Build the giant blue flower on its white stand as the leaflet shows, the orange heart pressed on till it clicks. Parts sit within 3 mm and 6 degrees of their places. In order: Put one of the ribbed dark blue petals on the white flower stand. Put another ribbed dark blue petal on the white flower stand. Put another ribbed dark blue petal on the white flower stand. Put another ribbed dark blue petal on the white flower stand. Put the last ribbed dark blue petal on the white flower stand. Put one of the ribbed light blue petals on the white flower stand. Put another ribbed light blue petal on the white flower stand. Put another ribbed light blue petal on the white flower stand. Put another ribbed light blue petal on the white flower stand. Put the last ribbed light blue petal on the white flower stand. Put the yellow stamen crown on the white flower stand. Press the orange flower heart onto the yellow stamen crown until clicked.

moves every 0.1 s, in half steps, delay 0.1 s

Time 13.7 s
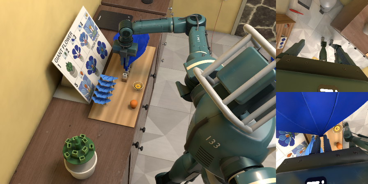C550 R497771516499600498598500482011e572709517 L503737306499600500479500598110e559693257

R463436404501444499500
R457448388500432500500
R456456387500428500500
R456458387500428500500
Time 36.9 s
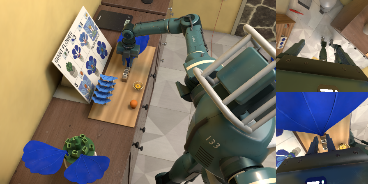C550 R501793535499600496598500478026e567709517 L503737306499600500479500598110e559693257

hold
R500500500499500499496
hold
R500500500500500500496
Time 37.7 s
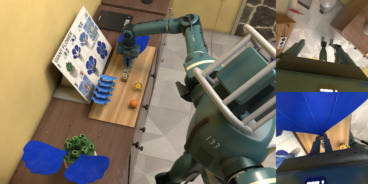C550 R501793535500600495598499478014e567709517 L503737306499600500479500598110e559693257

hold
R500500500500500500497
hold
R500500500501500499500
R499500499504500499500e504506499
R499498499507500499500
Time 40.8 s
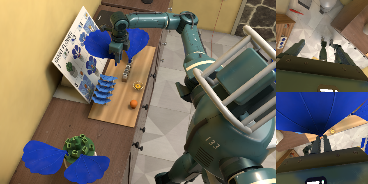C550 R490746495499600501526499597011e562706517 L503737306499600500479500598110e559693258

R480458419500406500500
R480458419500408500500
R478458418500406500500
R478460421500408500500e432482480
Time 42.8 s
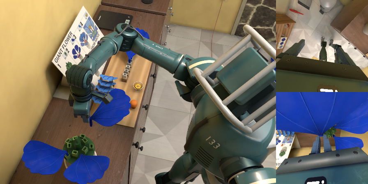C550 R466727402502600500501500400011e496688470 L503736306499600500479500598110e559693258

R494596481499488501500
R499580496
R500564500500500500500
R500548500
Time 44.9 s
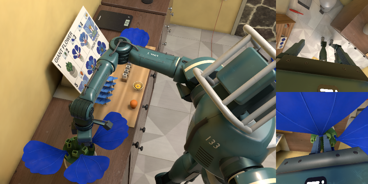C550 R465757398500600503510503401011e493701466 L503737306499600500479500598110e559693257

R500510500
R500510500
R500510500
R500510500500500500507
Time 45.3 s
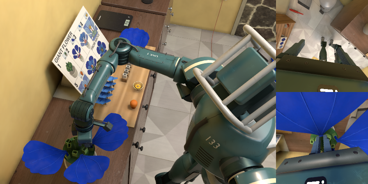C550 R465759398500600503510503401011e493702466 L503737306499600500479500598110e559693257

R500506500
hold
R499502499
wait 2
R499482499
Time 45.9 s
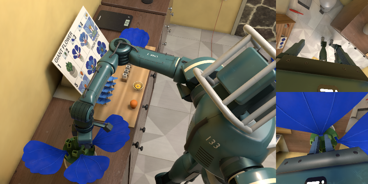C550 R465760398500600503510503401018e493703466 L503737306499600500479500598110e559693257

R500462497
R500438497
R501424501500502500508
R506412519500514500500e509458513
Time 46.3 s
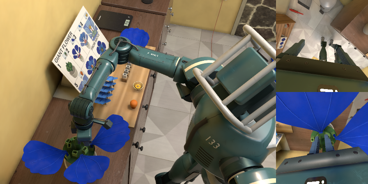C550 R465752398500600503510503401018e493700466 L503737306499600500479500598110e559693257

R512410540500530500500e519454534
R518436569500554500500
R523466592500574500500
R525488598500586500500
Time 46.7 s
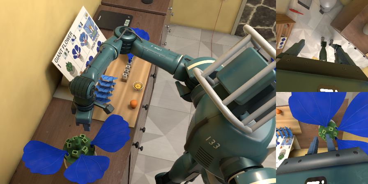C550 R467735406500600503487503401026e497692473 L503737306499600500479500598110e559693257

R524496594500590500500
R524500591499592499500e556504573
R523502589499592499500e560504567
R521502591501594499500e561510563
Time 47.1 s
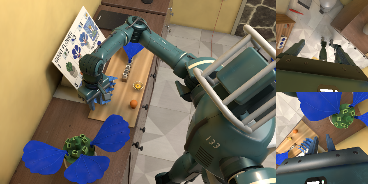C550 R473733427501600501429502430026e508693490 L503737306499600500479500598110e559693257

R521504588501590499500e560516556
R523506589501590499500e566516554
R523510589501592499500
R521516588501592499500
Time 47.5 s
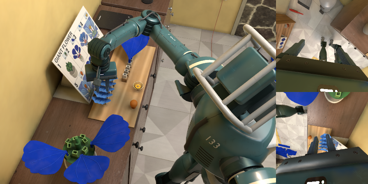C550 R478734446502600501400502491026e522696503 L503737306499600500479500598110e559693257

R520520586501590499500
R523524586501592499500
R522526585500592500500
R522528585500592500500
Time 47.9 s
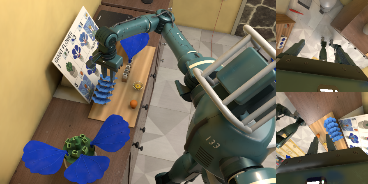C550 R482738465503600500417502556026e537701512 L503737306499600500479500598110e559693257

R522528585501590499500
R522528585501592499500
R520528583501590499500e559516509
R522528585501590499500e555518505
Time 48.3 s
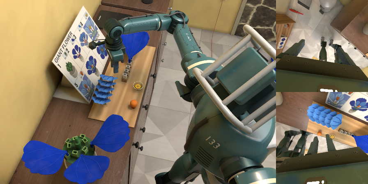C550 R487744483502600499473502596026e552705516 L503737306499600500479500598110e559693257

R520528586500590497500e552518505
R520528583499590499500
R522530585501592499500
R522528585501592499500
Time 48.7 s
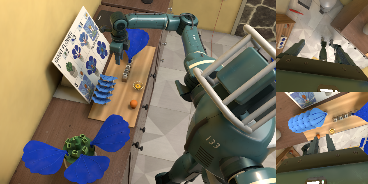C550 R492750501502600497539501592026e563708517 L503737306499600500479500598110e559693257

R522528585499592499500e531506499
R522528585499592499500e530510498
R522530585500590500500e520508498
R521532591500588500500e517504498
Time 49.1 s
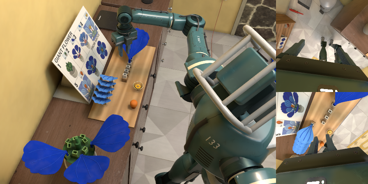C550 R497757520502600496589500546026e570710517 L503737306499600500479500598110e559693257

R523540592500582500500e510504499
R519558585500564500500e504504499
R516574569500542500500e493502501
R508578539500522500500e492506499
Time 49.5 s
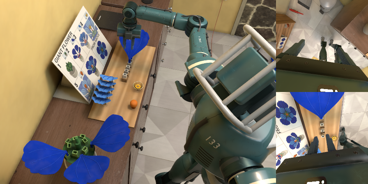C550 R502766539500600496599500488026e573711517 L503737306499600500479500598110e559693257

R503576513
R499560501
R500544500
R500522500
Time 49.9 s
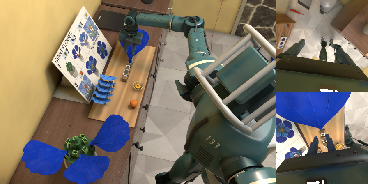C550 R503782544499600495598500478026e570711517 L503737306499600500479500598110e559692257

R499506499
R499500499
hold
R500502500
R497518500
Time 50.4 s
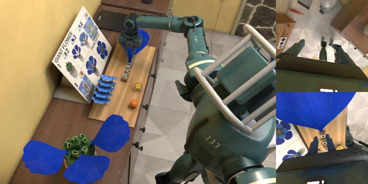C550 R503785544499600496598500479026e570711517 L503737306499600500479500598110e559692257

R497532500501500499500
R497538500
R500536500
R500528500
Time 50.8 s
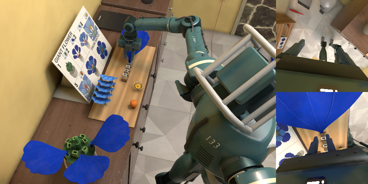C550 R503791544500600496598499479026e567711517 L503737306499600500479500598110e559692257

R500518500
hold
hold
R500500500500500500496
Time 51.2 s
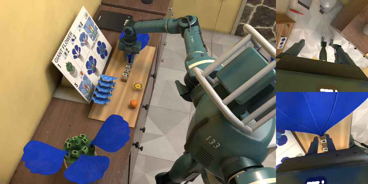C550 R503795544500600496598499479026e566711517 L503737306499600500479500598110e559692257

hold
R500500500
R500500500500500500496
hold
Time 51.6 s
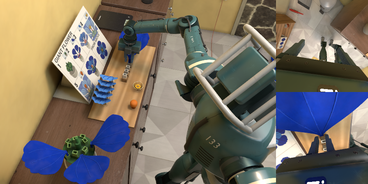C550 R503795544500600496598499479022e566711517 L503737306499600500479500598110e559692257

R500500500500500500496
hold
R500500500500500500496
hold
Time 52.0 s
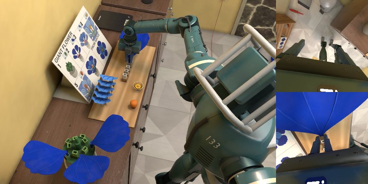C550 R503795544500600496598499479014e566711517 L503737306499600500479500598110e559692257

R500500500500500500497
hold
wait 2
R499500499504500499500
R497498497507500499500
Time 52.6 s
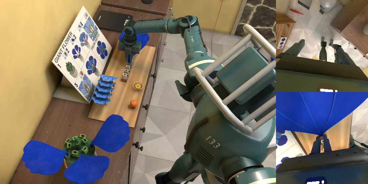C550 R503795544500600497598499479011e566711517 L503737306499600500479500598110e559692257

R499494499506500500500
R500490500
R500486500500500500500
R500484500
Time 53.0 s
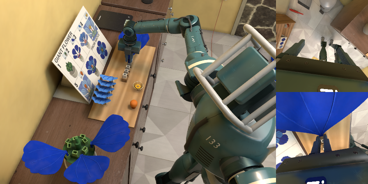C550 R502793544500600500598500479011e567711517 L503737306499600500479500598110e559692257

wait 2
R500500500
hold
R500496500
R501482499
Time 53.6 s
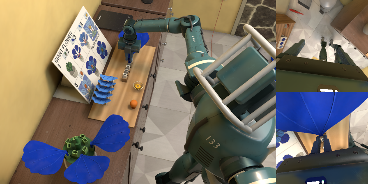C550 R502792544500600500598500479011e567711517 L503737306499600500479500598110e559692257

R501466499e516506500
R500448500
R499432499
R495418486
